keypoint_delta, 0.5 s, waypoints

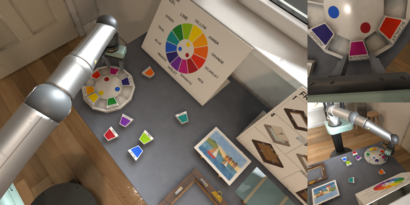R -150 740 517, -1 100 -6, -97 1 25, 50. Camera 771, 3 91 42, 100 -3 0

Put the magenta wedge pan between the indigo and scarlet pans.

R500500500517499496484499504
